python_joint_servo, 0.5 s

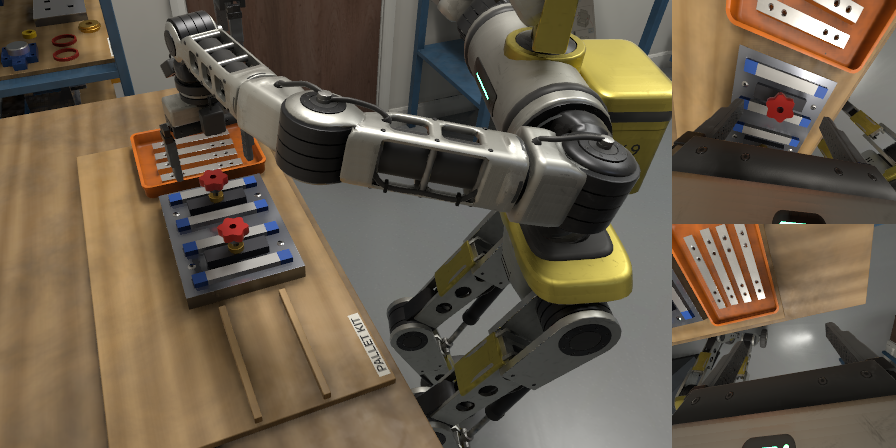R joints 123 47 -119 74 -68 93 2, 508 -338 1050, 0 0 -100, 34 -94 0, 110. L joints 99 -2 -94 56 -80 91 -5, 512 -42 973, 0 -1 -100, -89 -45 0, 107. Torso joints 372. Base. Camera 340 728 1520, -2 -75 -67, -100 3 0
right.servo_j([2.155, 0.826, -2.075, 1.300, -1.185, 1.620, 0.034])
right.gripper.move(0.110)
left.servo_j([1.729, -0.031, -1.642, 0.985, -1.394, 1.591, -0.093])
left.gripper.move(0.107)
torso.move(0.372)
base.move(0.000, 0.000, 0.000)

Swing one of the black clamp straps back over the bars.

right.servo_j([2.154, 0.824, -2.076, 1.299, -1.185, 1.620, 0.034])
left.servo_j([1.707, -0.025, -1.647, 0.980, -1.408, 1.579, -0.220])
